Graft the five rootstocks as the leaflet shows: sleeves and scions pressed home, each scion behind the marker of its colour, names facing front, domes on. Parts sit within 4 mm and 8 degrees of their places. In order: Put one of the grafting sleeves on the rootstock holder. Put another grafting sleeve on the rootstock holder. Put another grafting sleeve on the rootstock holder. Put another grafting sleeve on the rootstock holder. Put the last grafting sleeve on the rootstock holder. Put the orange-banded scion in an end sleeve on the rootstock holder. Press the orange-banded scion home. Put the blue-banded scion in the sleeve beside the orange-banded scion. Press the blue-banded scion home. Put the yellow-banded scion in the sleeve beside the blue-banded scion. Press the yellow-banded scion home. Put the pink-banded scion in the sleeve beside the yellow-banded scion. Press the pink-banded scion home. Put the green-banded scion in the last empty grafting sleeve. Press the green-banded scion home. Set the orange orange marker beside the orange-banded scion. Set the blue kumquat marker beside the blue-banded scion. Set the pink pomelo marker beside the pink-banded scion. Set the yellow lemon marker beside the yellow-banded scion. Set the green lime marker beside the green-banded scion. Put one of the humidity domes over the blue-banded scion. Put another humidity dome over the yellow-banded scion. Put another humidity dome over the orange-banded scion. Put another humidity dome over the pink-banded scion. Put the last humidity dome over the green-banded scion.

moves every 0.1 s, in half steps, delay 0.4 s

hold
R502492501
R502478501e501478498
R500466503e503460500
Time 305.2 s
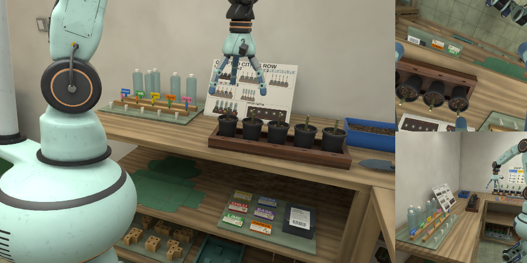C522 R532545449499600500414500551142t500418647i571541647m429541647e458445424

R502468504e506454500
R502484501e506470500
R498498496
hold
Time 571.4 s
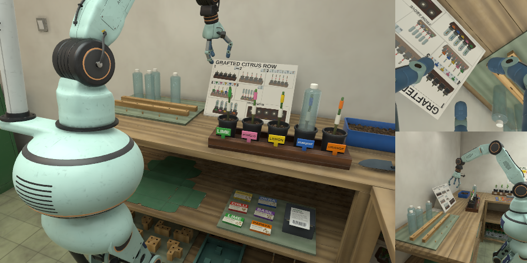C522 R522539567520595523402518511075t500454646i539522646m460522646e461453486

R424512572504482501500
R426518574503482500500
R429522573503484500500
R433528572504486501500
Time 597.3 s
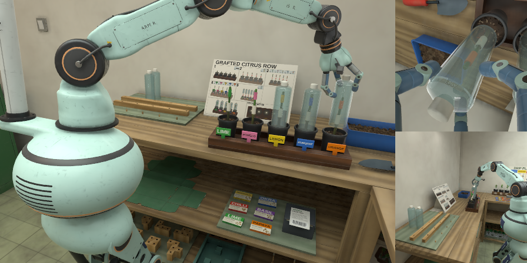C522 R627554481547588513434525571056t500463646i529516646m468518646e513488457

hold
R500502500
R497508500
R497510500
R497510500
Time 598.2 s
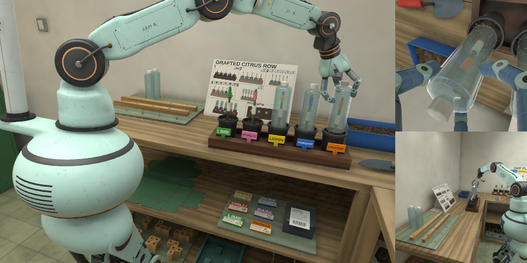C522 R626557480546588513434524571056t500463646i529517646m468518646e513488457

R500512500
R500510500
R500508500
R500504500
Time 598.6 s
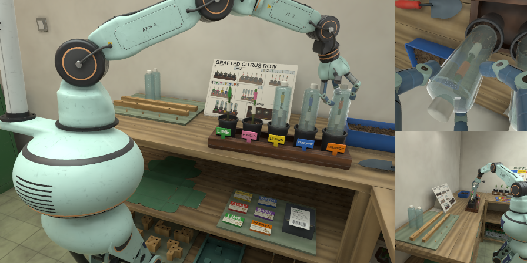C522 R626560480546588513434524571056t500463646i529517646m468518646e513489457

hold
hold
Rt500505499m504495499
Rt500501500i500499500m500499500
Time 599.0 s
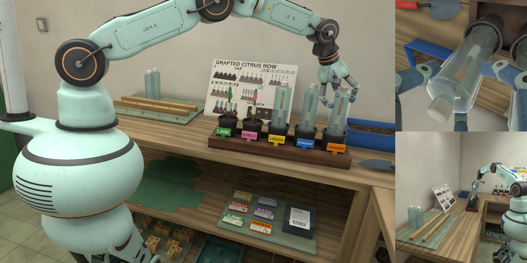C522 R626561480547588513434524571056t500462646i529516646m468518646e513489457

Rt500498500i502501500m498501500
Rt500496500i504502500m497502500
Rt500496500i504503500m497502500
Ri503502500
Rt500499500i504503500
hold
R498492499t500497500i506504500m496503500
R496474499
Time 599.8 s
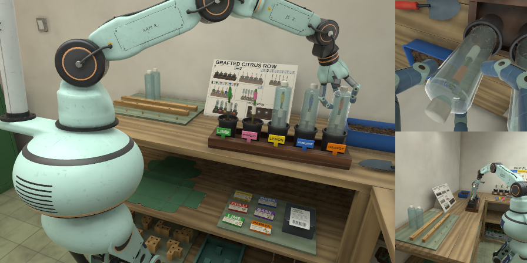C522 R626562480546588513434524571064t500458646i533518646m465520646e514489457

R488456495500498500500
R479442487499496502500
R466436484499494502500
R454444486499494502500
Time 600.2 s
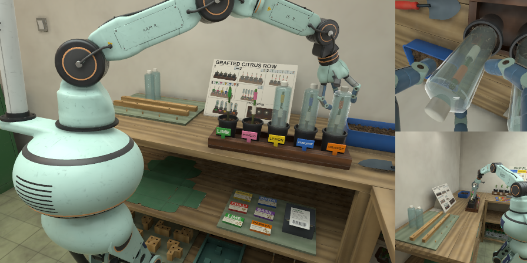C522 R626560480546588513434524571070t500456646i537521646m463521646e513488457

R439452497496492502500
R422462517497490503500
R411470536497488503500
R407478552496488505500
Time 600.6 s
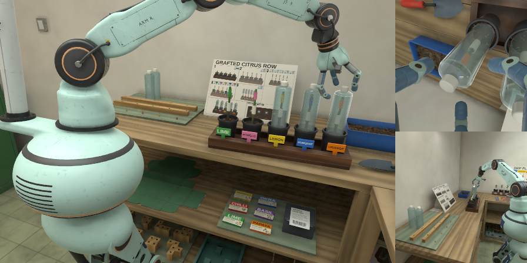C522 R620548478546588514432525569075t500455646i539523646m461523646e506475455

R407484565495486506500
R409490575495484506500
R409492578495484506500
R411494579496482505500
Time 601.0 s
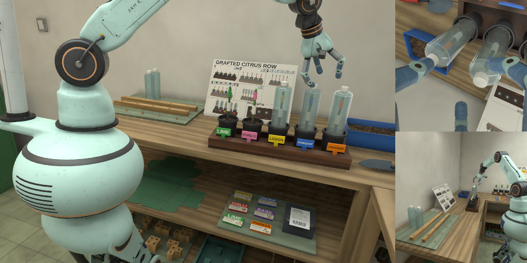C522 R603540482544588515427525563075t500455646i539523646m460523646e492460457

R414496579496482505500
R414496581496482505500
R417496581498480506500
R418498580498480506500
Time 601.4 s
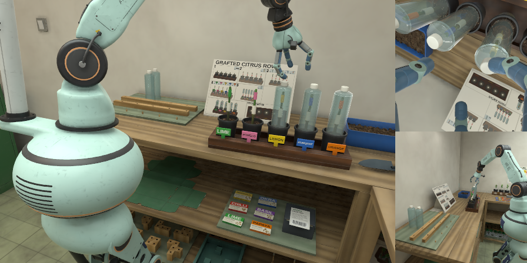C522 R583538498540590517419525553075t500455646i539523646m460523646e479451462

R417498581496480505500
R415498580496480505500
R415498580498480506500
R418498580499480504500
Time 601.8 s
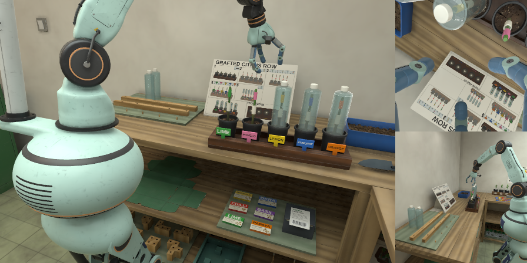C522 R563537515534592520412524541075t500455646i539523646m460523646e470447466

R417500581499480504500
R416500578499478504500
R414498579499478504500
R414496579499480504500
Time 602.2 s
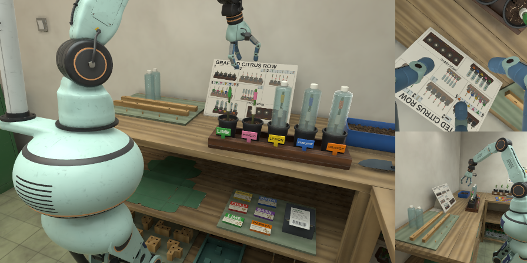C522 R544537533529593522406523526075t500455646i539523646m460523646e462446470

R415496577500480503500
R412498577500478503500
R413500576499480504500
R411500576500480503500
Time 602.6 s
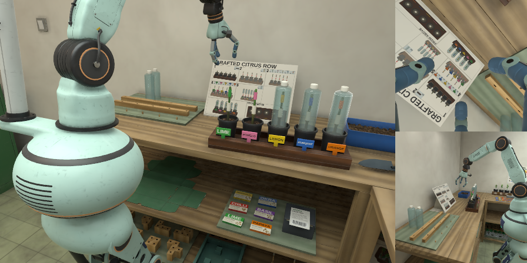C522 R526537550523594524403521511075t500455646i539523646m460523646e457446475

R409500575502480504500
R410500573502482504500
R412504575500482503500
R411508576502482501500
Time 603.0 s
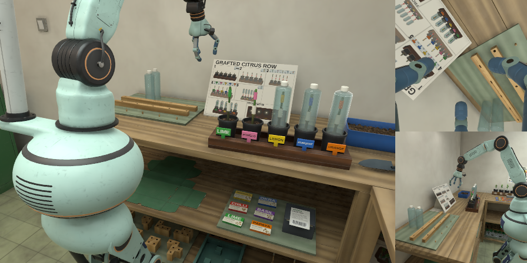C522 R506536567518595526402520496075t500455646i539523646m460523646e453447481

R409510575503482503500
R410514573503482503500
R413518573503484503500
R415524574503486503500
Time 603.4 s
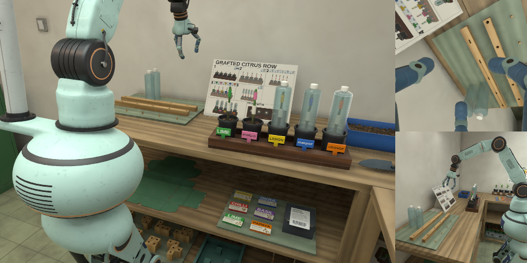C522 R486537583513595528403518482075t500455646i539523646m460523646e449451489

R416528576503486503500
R416534576504486501500
R420540574503488500500
R424546572502488501500
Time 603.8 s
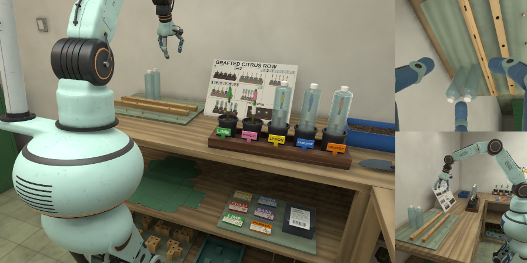C522 R467540599508595531406517471075t500455646i539523646m460523646e444458499

R434548567504490501500
R446550556504492501500
R463546542503494500500
R479540527502496501500
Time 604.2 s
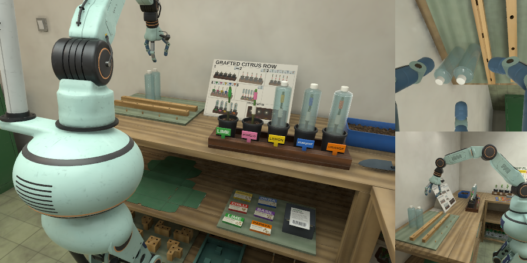C522 R448548615504595532409517462075t500455646i539523646m460523646e438471512

R491526513
R498510506503498500500
hold
hold
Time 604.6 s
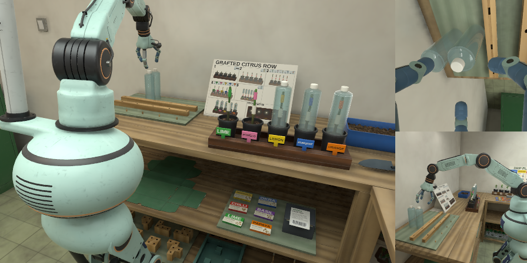C522 R438558626502594533411517457075t500455646i539523646m460523646e434483520

hold
R502512504t500502500i498499500m502499500
R503524508t500506499i493496499m507496499
R504540511t500502500i498499500m502499500
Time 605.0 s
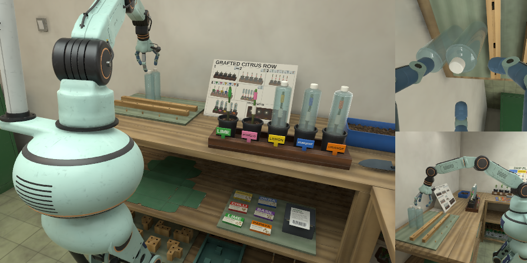C522 R437561627502594534412518456075t500455646i539523646m460523646e434484521

R505548512t500499501i501500501m500500501
R505550512t500497501
R504544511
R502538507
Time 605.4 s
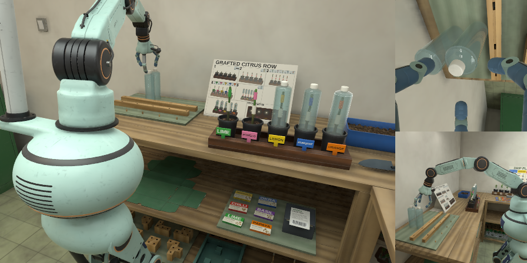C522 R437564628502594534412518456068t500458646i536521646m464521646e434487523

R500532506
R500524503
R502516501
R502506501
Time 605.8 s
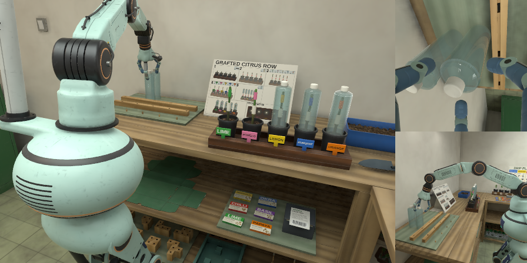C522 R438574631502594534412517456072t500456647i538522647m462522647e435494525

hold
hold
Rt500506500i495498500m505497500
hold
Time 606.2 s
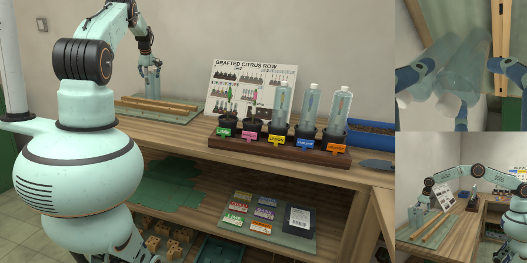C522 R438579631502594534412518456072t500456647i538522647m462522647e435497526

Ri495498500
Rt500506500i495497500m505497500
Rt500506500i495497500m505497500
Rt500506500i495497500m505497500
Rt500502499i498499499m502499499
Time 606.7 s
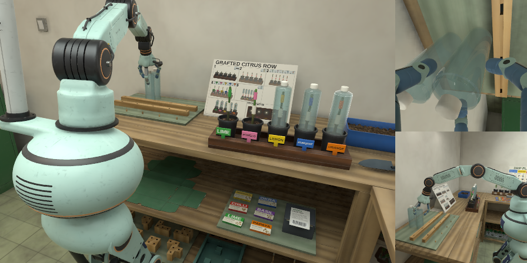C522 R438579632502594534412518456064t500461647i535520647m466520647e435497526

Rt500505498i494496498m506496498
Rt500509497i490494496m511494496
Rt500510497i488493496m513492496
hold
R500494500m511493497
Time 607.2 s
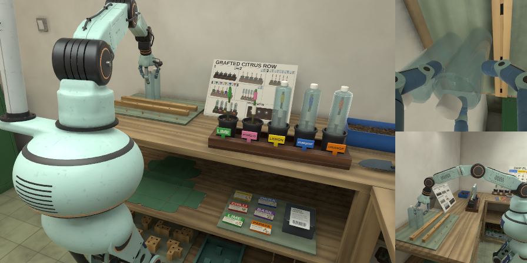C522 R438579632502594534412518456057t500464647i532519647m468519647e435497526

R500488500
R500478500
R500472500
R500472500
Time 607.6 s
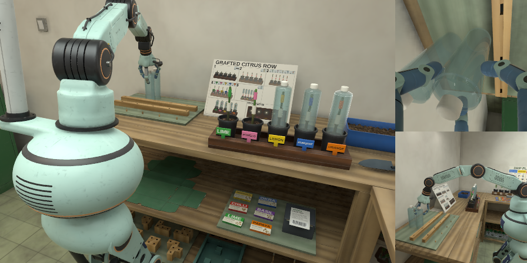C522 R438579632502594534412518456054t500465646i531518646m470518646e435497526

R498476499
R498486499
hold
hold
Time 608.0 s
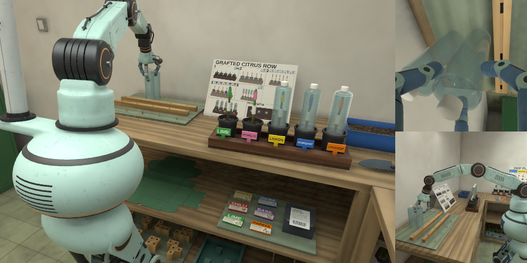C522 R438574632502594535412518456054t500465646i531518646m470518646e435494525

R503484497500502500500
R507466492
R517452477499504502500
R528444461497508500500i488494497m511492497
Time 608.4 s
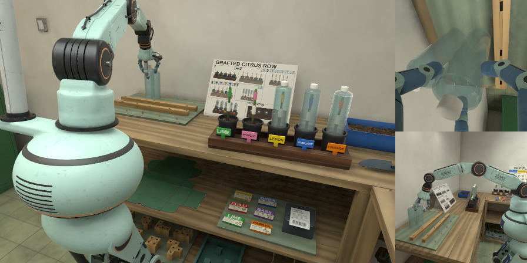C522 R438572631502594534412518456054t500465646i531518646m470518646e435494525

R541436446497510500500
R551434435497512500500
R554440431496514502500
R557444428496514502500
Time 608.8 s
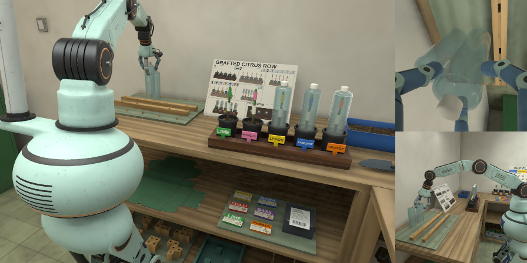C522 R441564628502594534411517459054t500465646i531518646m470518646e436484521

R561448426496514502500
R563452424497516500500
R565458424496518499500
R568460424494520500500
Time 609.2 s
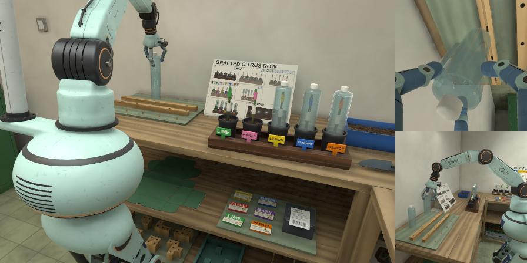C522 R452550614505595532407516467054t500465646i530518647m469518647e441467509

R571464424496520502500
R574468424497520500500
R572470425496520499500
R571472427496520499500
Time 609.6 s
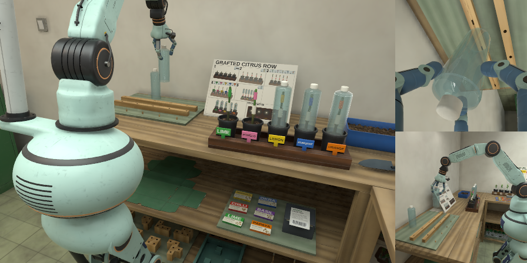C522 R466540597508595530403515479054t500465646i530518647m469518647e444455496

R572472425497520500500
R574470424498522499500
R572470425498522499500
R572468425498522499500
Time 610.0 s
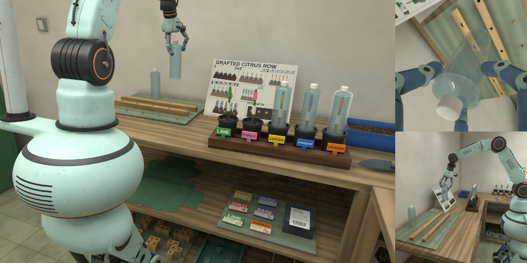C522 R482533581512596527401514493054t500465646i530518647m469518647e447448484

R573466428498520499500
R571464427498520499500
R571462427497522497500
R570462425498522496500
